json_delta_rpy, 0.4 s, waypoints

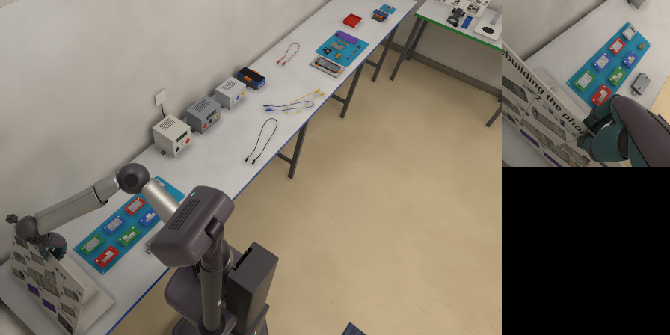R 567 310 254, 1 48 -88, 14 -87 -48, 0, tips 16 43 124, 21 56 125, 5 54 125, -12 50 122, -28 52 109. Base. Camera -288 439 1612, 30 -53 -79, -81 -58 8

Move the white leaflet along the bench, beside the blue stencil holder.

{"arm": {"position": {"x": 0.2, "y": 1.3, "z": -6.3}, "rotation": {"roll": 0.1, "pitch": 0.0, "yaw": 0.0}, "thumb": {"thumb_x": -3.7, "thumb_y": 38.2, "thumb_z": -23.1}, "index": {"index_x": -1.6, "index_y": -24.1, "index_z": -12.5}, "middle": {"middle_x": 0.0, "middle_y": -10.8, "middle_z": -5.8}, "ring": {"ring_x": 0.7, "ring_y": -4.1, "ring_z": -1.9}, "little": {"little_x": 0.1, "little_y": 0.0, "little_z": 0.0}}}
